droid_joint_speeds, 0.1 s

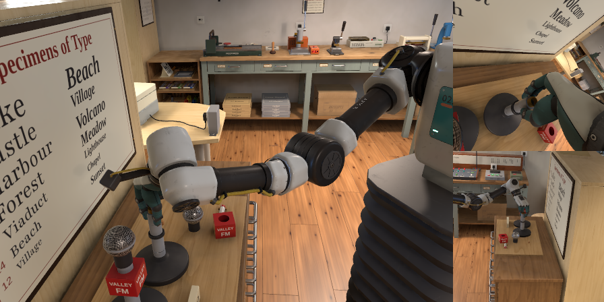R joints 62 -12 42 -45 -101 79, 639 -218 154, -1 -2 -100, 18 -98 2, 19, tips 14 30 124, 24 61 126, 7 66 126, -10 43 56, -22 42 51. Torso joints 433. Base. Camera 717 385 597, -35 -82 -45, -92 40 -3

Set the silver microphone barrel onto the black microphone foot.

[-0.60, 0.00, 1.27, 0.08, 0.38, -1.62, 0.73, 0.006, -0.025, 0.000, 0.000, 0.027, 0.002, 0.003, 0.020, 0.003, 0.000, 0.000, 0.000, 0.000, 0.000, 0.000, 0.000, 0.000, 0.000, 0.00]
